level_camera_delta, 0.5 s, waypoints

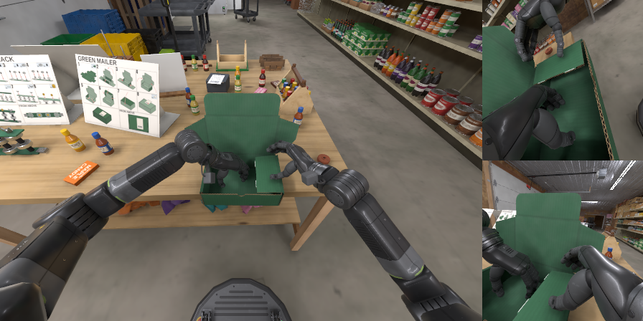R 99 429 373, -63 71 32, -2 -43 90, 71, tips 14 3 124, 21 89 125, 4 89 125, -12 90 122, -28 92 108. L -28 517 364, 1 100 -1, -93 0 -38, 59, tips 15 -10 124, 21 -84 125, 4 -84 125, -12 -85 122, -27 -87 109. Base. Head 0 46. Camera 1379, 0 75 67, 100 0 0

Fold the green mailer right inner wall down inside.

R501503502500500500498t497503500i500500500m500500500r500500500l500500500 L506426496481457485501t500501500i500499500m500501500r500500500
